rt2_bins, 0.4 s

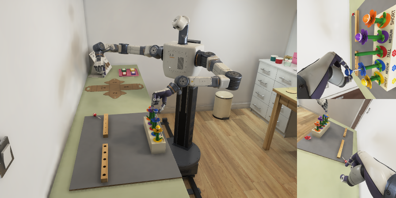R 470 -450 276, -10 17 -98, 84 54 0, 17, tips 15 24 125, 15 70 125, 6 43 74, -10 40 66, -21 39 60. L 679 167 236, 70 15 -70, -22 98 -1, 13, tips 15 -26 124, 15 -63 125, 7 -45 64, -10 -42 57, -22 -41 52. Base. Camera 1625 765 806, -75 -52 -41, -57 82 1

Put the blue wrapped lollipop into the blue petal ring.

0 128 128 128 128 128 128 208 128 128 128 128 128 128 128 128 128 128 128 128 128 128 128 128 128 114 128 128 128 255 128 128 128 128 128 128 128 128 128 128 128 128 128 128 128 128 128 128
